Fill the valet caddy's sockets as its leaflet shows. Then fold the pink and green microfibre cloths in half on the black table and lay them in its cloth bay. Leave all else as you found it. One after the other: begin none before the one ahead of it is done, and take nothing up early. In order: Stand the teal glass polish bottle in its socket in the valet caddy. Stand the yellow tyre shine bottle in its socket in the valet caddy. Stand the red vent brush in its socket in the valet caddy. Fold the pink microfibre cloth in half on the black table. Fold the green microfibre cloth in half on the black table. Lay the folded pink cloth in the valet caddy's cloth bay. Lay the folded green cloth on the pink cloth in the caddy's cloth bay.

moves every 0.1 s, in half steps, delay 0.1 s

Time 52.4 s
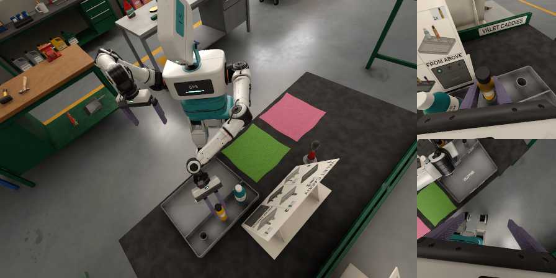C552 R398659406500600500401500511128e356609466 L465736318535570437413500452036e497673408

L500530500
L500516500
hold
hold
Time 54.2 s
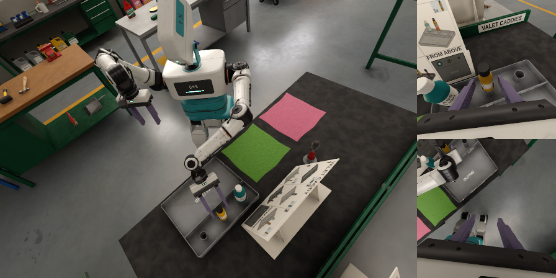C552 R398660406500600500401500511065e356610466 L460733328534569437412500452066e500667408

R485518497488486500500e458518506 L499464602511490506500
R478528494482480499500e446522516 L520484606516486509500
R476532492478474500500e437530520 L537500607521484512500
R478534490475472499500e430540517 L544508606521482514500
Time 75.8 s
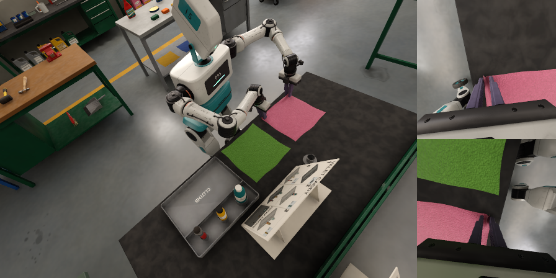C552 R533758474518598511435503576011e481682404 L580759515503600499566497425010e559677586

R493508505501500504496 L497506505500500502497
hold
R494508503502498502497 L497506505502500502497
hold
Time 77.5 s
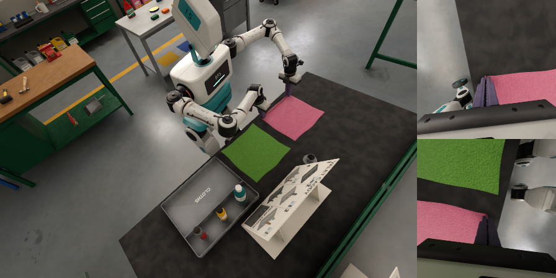C552 R533758475517598511435503576002e481682405 L580759515503600499566498424003e559677586

R520436476500500500500 L520434478
R528424464 L528424466
R536426454498500500500e497478493 L536428454e526478454
R543438447496500499500e494462491 L543440447500500498500e526476442
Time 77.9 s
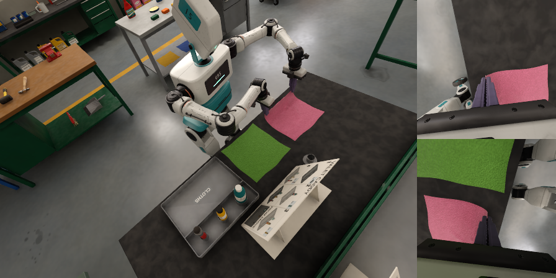C552 R539742467517598511435503576002e480675402 L586743507502600499566498425002e563673580

R548456440 L550454440
R553470435497502496500 L555470435498500498500
R556490432497502496500 L556492430497500496500
R558508430 L556510430
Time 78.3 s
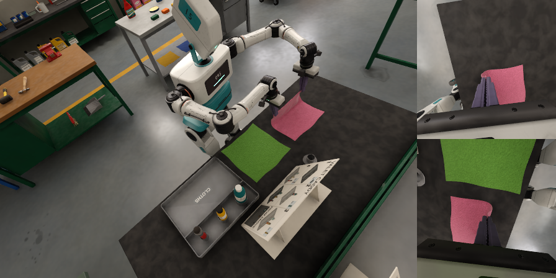C552 R550735453519598509435506576002e479670401 L597736493503600498566497425002e569671564

R555526435497500496500 L555526435497500496500
R550538440495502497500 L552540439495500497500
R543548447495502497500 L545550447
R537552456 L538554456497500496500
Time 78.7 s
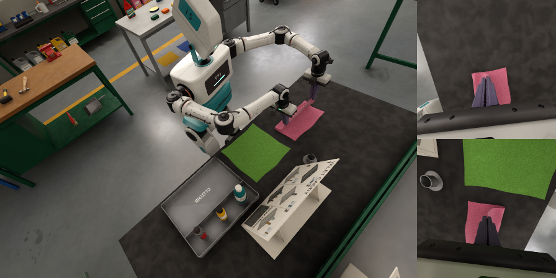C552 R560741441520598507436508576002e480673402 L607742481504600497566495425002e571673552

R530556464497500496500 L530558464
R525554471 L525558471497500496500
R519546480 L518548478
R512534488 L512534488
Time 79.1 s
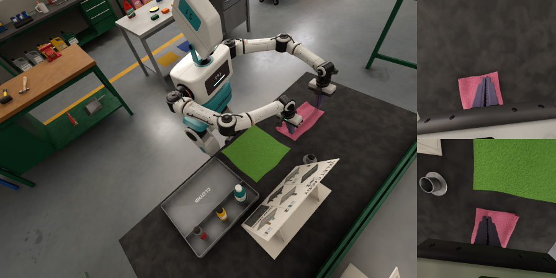C552 R567754433521598506436509576002e482681405 L614755473505600495565493425002e571680539

R507518493 L505518495
hold
hold
hold
L498506500
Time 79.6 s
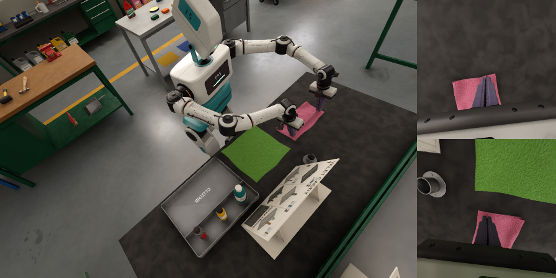C552 R568756432521598505436510576002e482682406 L615757472506600495565492425002e571680538

L500500500500500500500
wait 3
L500500500
hold
hold
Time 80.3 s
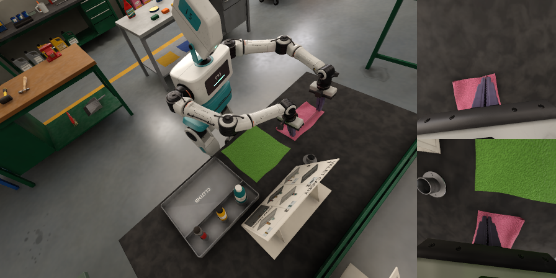C552 R568756432521598505436510576002e482682406 L615756472506600495565492425002e571680538

hold
R500500500500500500540 L500500500500500500540
R500500500500500500540 L500502500500500500540
R500500500500500500540 L500502500500500500540
R500500500500500500532 L500502500500500500540
L500500500500500500523
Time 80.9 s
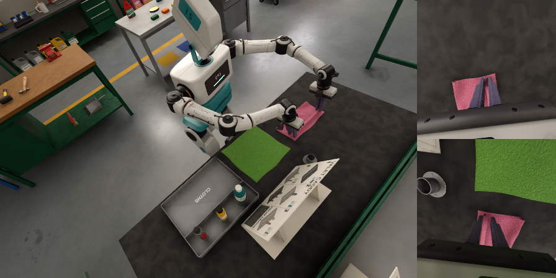C552 R568756432521598505436510576042e482682406 L615757472506600495565492425032e571680538

hold
hold
R508500490 L508502490
R520502476 L520506476
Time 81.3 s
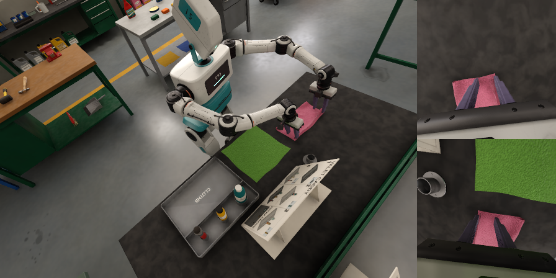C552 R568756432521598505436510576044e482682406 L615757472506600495565492425044e571680538

R530502466 L528508464
R535500461 L535504459
R531484468 L528484466
R518460478 L517458481
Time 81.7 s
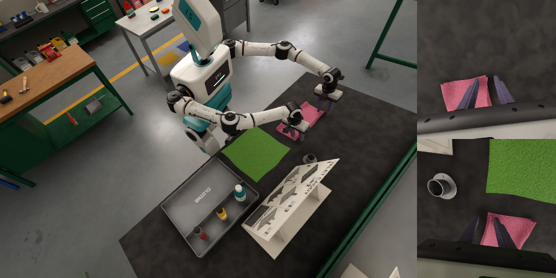C552 R574756425521598506436509576044e485683411 L621758465506600495565493425044e568682525

R500436490 L502436491
R481422497498500500500 L483424497500500500500
R453434499495500505500 L455434498498500502500
R423460500494500509500 L423458500497500507500
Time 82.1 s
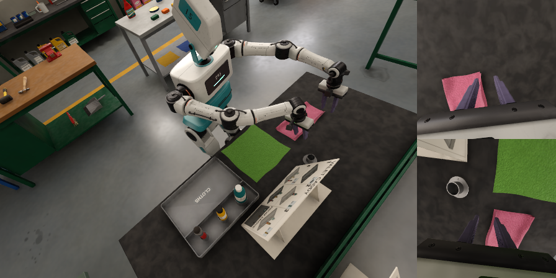C552 R573742422521598505436510576044e483674407 L620743462506600495565492425044e569674525

R402484500492500514500 L402480500496500509500
R394498498492500514500 L394494500496500509500
R394504500492502514500 L392504500496502509500
R392506500493502516500 L392506500498502509500
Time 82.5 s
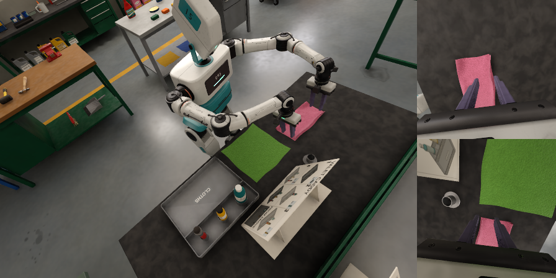C552 R552738422513599499435510575044e472670393 L598739462501600492565493425044e571674539

R392506500495500515500 L392506500498500509500
R394506500495500515500 L392504500496500509500
R394506500493500516500 L392504500496500509500
R392506500493500516500 L394504500496500511500
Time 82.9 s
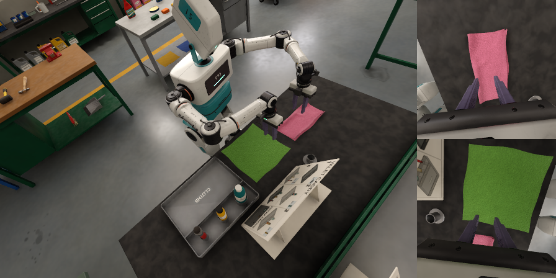C552 R528739422503600493435507575044e462668385 L575740462496599489565494425044e571675545

R392506500492502514500 L394504500496500511500e500504510
R394504500492502514500 L394504500496500509500e500498500
R394504500493500516500 L394502500498502509500
R392504500493500516500e462490481 L394502500498502509500
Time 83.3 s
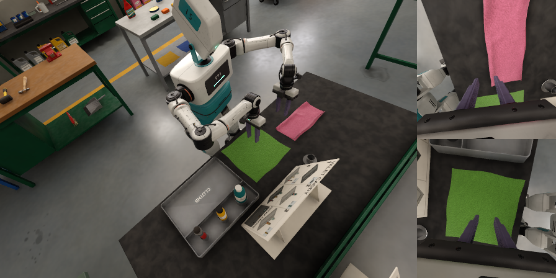C552 R508740422495599488435506575044e455668381 L554741462490599486566496425044e571675546

R393504502493502516500 L394502500496500509500
R394504502493502516500 L394504502496500509500
R398504501492502514500 L398504501496502509500
R406502499494502513500 L406502499498502509500
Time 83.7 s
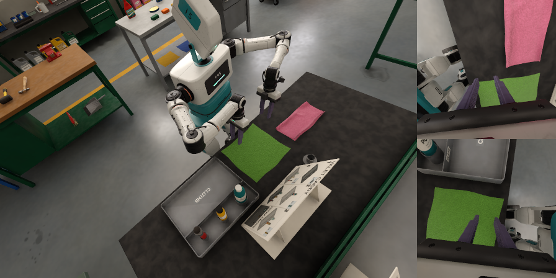C552 R481741422484597481434504575044e444666377 L528741463484597483565498424044e571677541

R421502501496500511500 L423502500497500507500
R439502499496500509500 L441502499497500505500
R464502501 L465502500
L486500501
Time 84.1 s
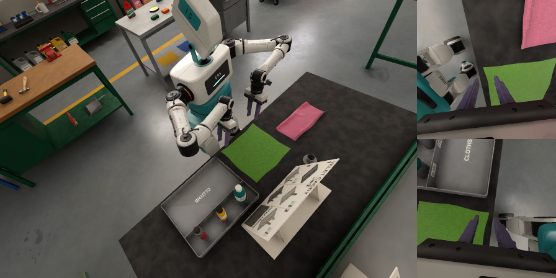C552 R467741422478595478434502575044e440667375 L513742462481596481565498424044e571678536

R498500500500500502500
hold
hold
R505518495 L507518495
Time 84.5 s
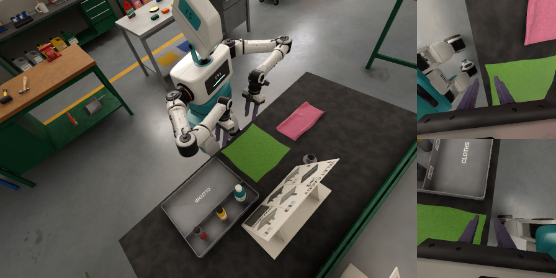C552 R465741423477595478435502576044e440667375 L511742463480596481565499424044e570679535

R512538488 L514536489
R513550485 L516548487
R514554487e507524503 L515552485498500500500
R508550490500500500500e506520501 L512548490
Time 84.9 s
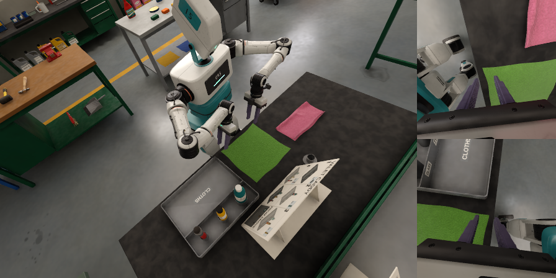C552 R467750420476595478435501576044e440672375 L514750460480596481565499424044e570684535

R505540495 L507538495
R502530498500500500500 L502530498500500500500
R500524500 L498524500
R500514500 L500514500
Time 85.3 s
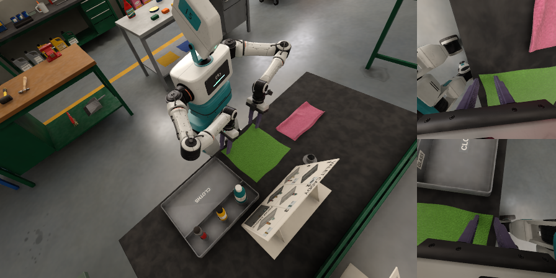C552 R468757419476594478435501576044e441675375 L515757459479596481565499424044e569687535

hold
hold
hold
hold
R500506500502500502493 L500506500502500502493
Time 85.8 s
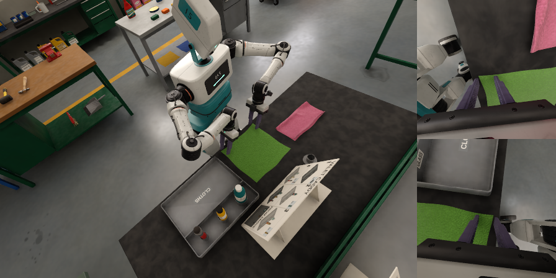C552 R468758419476594477435502576044e441676375 L515759459480596480565498424044e569688535

hold
hold
R496506503502500502493
hold
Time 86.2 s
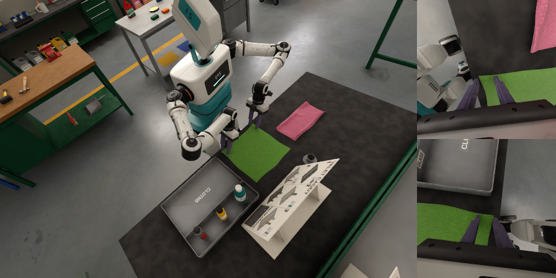C552 R469758419477594477435503576031e442676375 L515758459480596480565498424039e569688535

R495506505502500502493 L499506504502500502493
hold
R495506505505500503493 L497506505502500502493
hold
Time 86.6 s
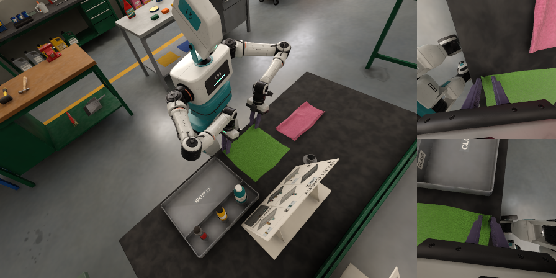C552 R469758418477594477435503576018e441676375 L516758458480596480565498424024e569688535

R495508505502500502493 L497506505502500502493
hold
R493508505503500504496 L495506507502500502493
hold
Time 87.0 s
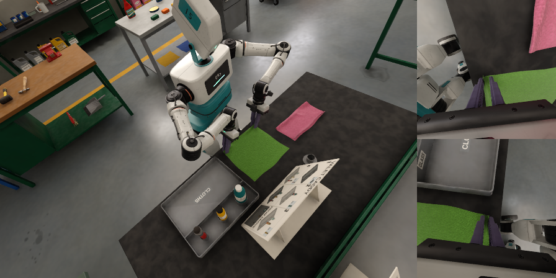C552 R469758418477594476435504576008e442676375 L516758458480596480565498424011e569688535

R493508505505500503497 L497506507502500502496
hold
R496508503502500502497 L498506502502500500497
hold
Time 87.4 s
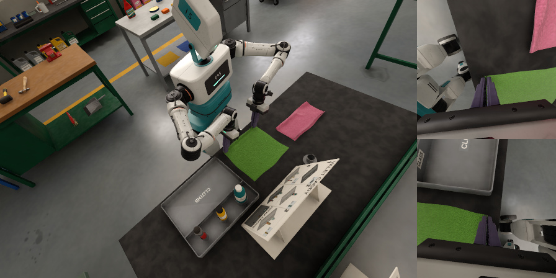C552 R469758419477594477435502576002e441676375 L515758459480596480565498424002e569688536

hold
R496508503502500502504 L498506502502500502500
hold
L498506502502500502504
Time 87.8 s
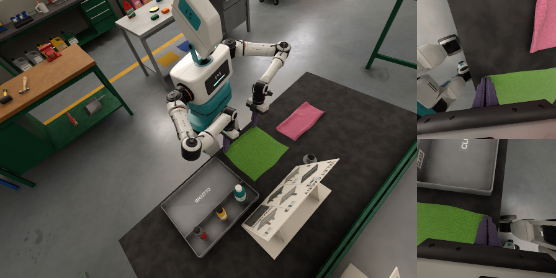C552 R469758419476594477435502576003e441676375 L515758459480596480565498424002e569688535

hold
hold
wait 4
R501486496502500502490 L504484497502502500490
R506460489 L510458488
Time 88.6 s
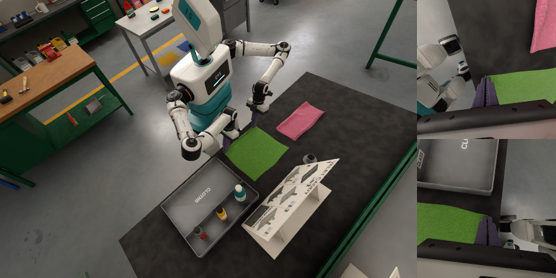C552 R469757419476595478435501576002e441675375 L516757459479596481565499424002e569687535

R518436476500500500500 L520434476
R526424467 L528424466500500498500
R535428457 L537428456
R541440449 L543440447
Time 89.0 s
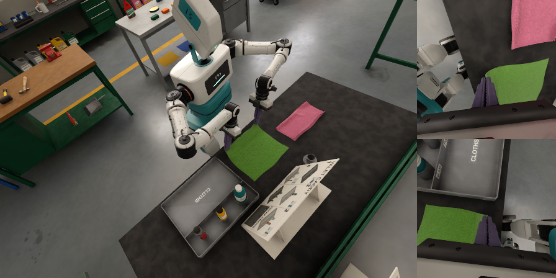C552 R474742411476595478435501576002e437667374 L522742451480596481565498424002e570679531

R548456442498498500500 L550454440
R553470437 L553470435
R555490435e511492504 L554490433
R554510433e513498504 L556508432498500498500
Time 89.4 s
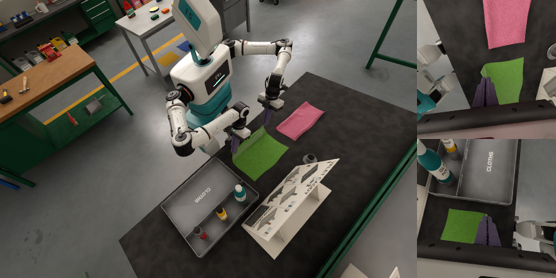C552 R485735398476594478435501576002e437664375 L533735437480596481565499424002e568676522

R553526435 L553526435
R548538442498500498500 L550540440498498498500
R542550451 L543550447
R535556457 L537556456
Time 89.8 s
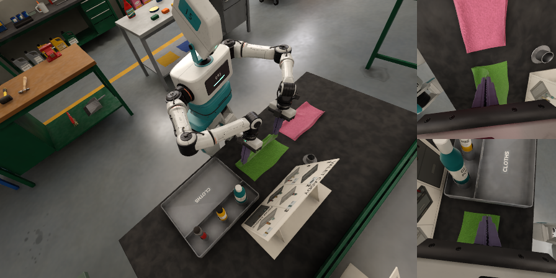C552 R496742385475594478435501576002e442667376 L544742424480596481565498424002e564680512

R530558464 L530558464
R525556473 L525556471
R517546481 L518548478
R510534488 L512536486
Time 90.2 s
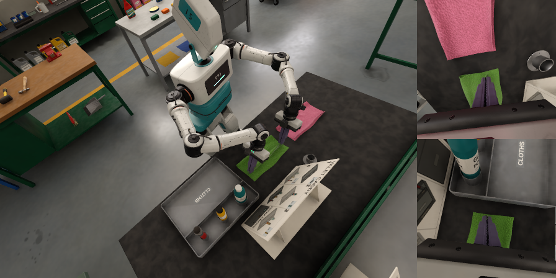C552 R501753379476594477435501576002e446672377 L549753418480596480565498424002e561684507

R505520495 L507520495
hold
L500504500
R498506498500500500500
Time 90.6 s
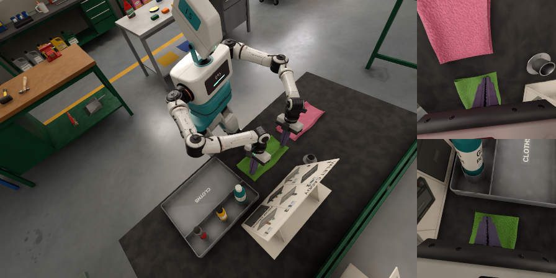C552 R502756378477594477434502576002e447674377 L550756416480596480565497424002e559686505

R500500500
R500502500
hold
hold
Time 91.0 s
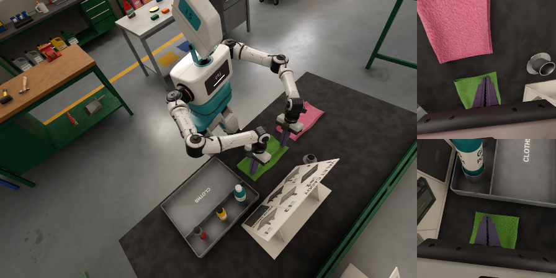C552 R503756377477594477435503576002e447674377 L550756416480596480565497424002e559686505

hold
R500500500500500500500
hold
hold
hold
R500500500
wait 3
R500502500500500500530 L498504500500500500530
hold
hold
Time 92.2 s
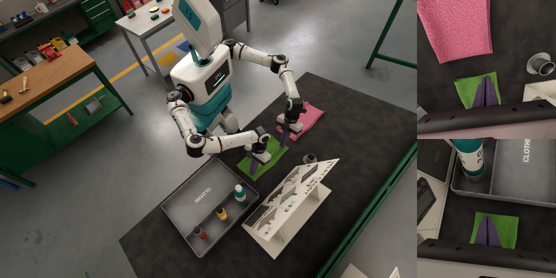C552 R503755378477594477435503576002e447674377 L550756416480596479565497424002e559687505

hold
hold
hold
R502500498 L500498500
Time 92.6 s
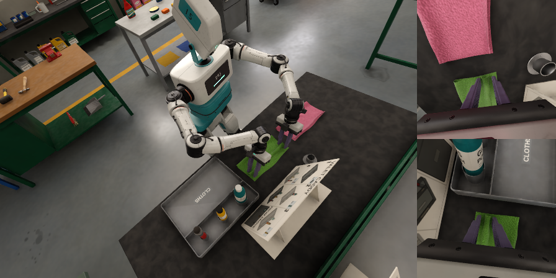C552 R503756378477594477435503576032e447674377 L550757416480596480565497424032e559687505

R510504486 L512500488
R519508472 L525500471
R528504464 L532498463
R532494463 L532492463
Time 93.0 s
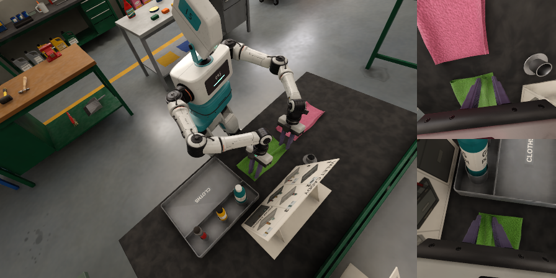C552 R505756373477594477435502576032e450675379 L553757412480596480565497424032e555686499

R522466475 L521466474
R510436490 L510434490500500498500
R511424516502500498500 L511424516
R520430543504498497500 L520432543504500497500
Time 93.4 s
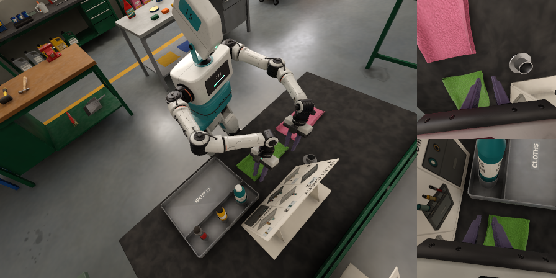C552 R510747369477595477435502576032e451670379 L557746408481596480565497424032e554680496

R533456569505498495500 L531456569505500495500
R541482586507500493500 L539480588505500495500
R543500596508500490500 L543500600505500495500
R545506597508500490500 L545504599505500495500
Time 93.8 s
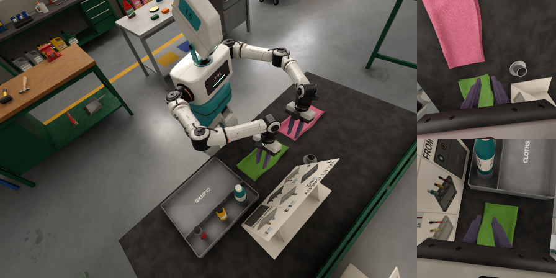C552 R516739383481596481434502575032e455667382 L564738422484597482565497424032e562677508

R545506597510500490500 L543506600507500495500
R545506595510500490500 L543506600507498495500
R545506597508500490500 L545506597507498495500
R545506597508500490500 L545506597507500495500
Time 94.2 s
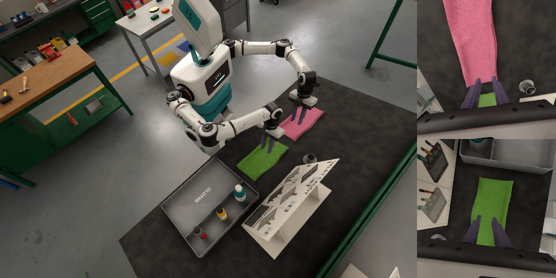C552 R528740407489599488434502575032e466670388 L575740447490598486565496425032e570676532

R545506597510500490500 L543506600507500495500
R545506595510500490500e540500537 L543506600507500495500
R545506595508500490500e540502541 L545504597507500495500e498494574
R545504595508500490500 L545504597507500495500
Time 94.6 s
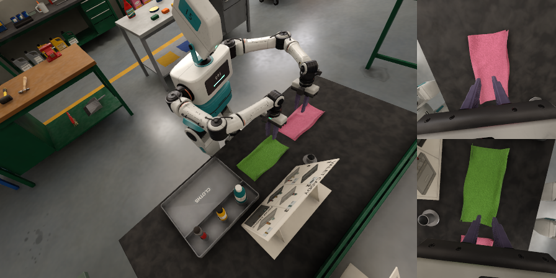C552 R538741429496600494434502575032e476671397 L585741469494599491565497424032e571676550

R544504591510500490500 L542504594507500495500
R541506586508500490500 L537506589507500497500
R533504569507500493500 L531504569506500497500
R524502550505498495500 L524502550504498497500
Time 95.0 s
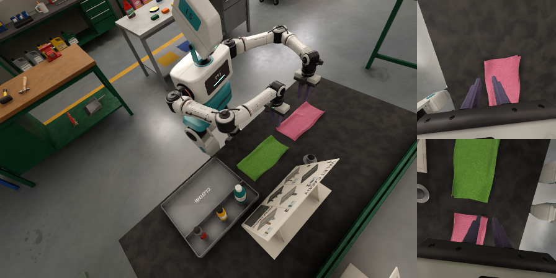C552 R547742449503600500434502576032e483673407 L594742489498600495565498424032e569676563

R513502526 L511500528504498497500
R504502509502500498500 L504500509
hold
hold
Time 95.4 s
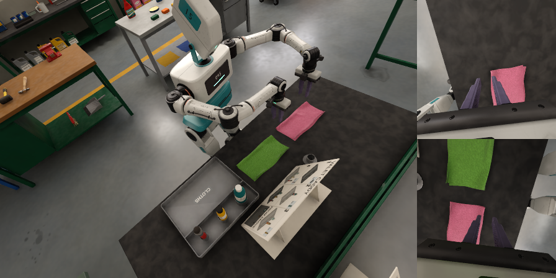C552 R549743454505600502434502575032e485673409 L596742494499600497566498425032e568676565

hold
R504514489500502500500 L504518489500502500500
R506532480500504500500 L510536478500504500500
R509546474500504500500 L513550471500506500500
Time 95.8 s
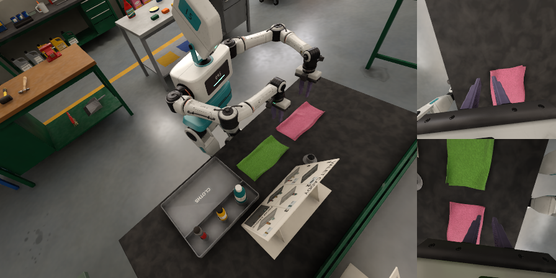C552 R550744453505600502435502576032e485674408 L597743493499600497565498424032e568676564

R509550474500504500500 L513554471
R507546482500504500500 L508550478498504500500
R502538491 L506540489
R502530498 L503532495500500500500
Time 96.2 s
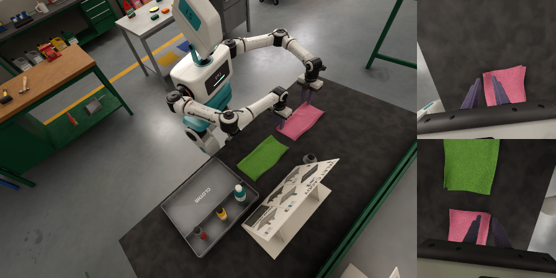C552 R551755447505600502437501578032e484680408 L599756487498600497562499422032e570681557

R500524498 L500524500
R500514500 L498514500
hold
hold
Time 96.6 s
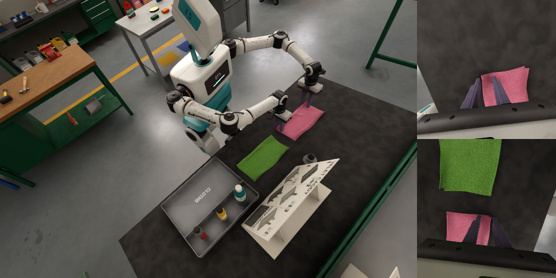C552 R552759447505600502437502578032e484682408 L599759487499600497563498422032e570682557

hold
hold
R500506500502500500468 L500508500500500502468
hold
hold
